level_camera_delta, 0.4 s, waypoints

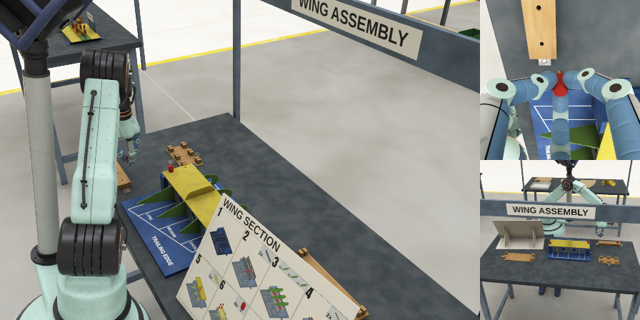R -356 826 1285, 0 100 1, 100 0 0, 9, tips 0 -12 145, 10 6 145, -12 7 146. Base. Camera 939, 0 54 84, 100 -1 0

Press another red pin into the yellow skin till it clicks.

R584483414499500500523t500528480i466481468m536478466 B500500500
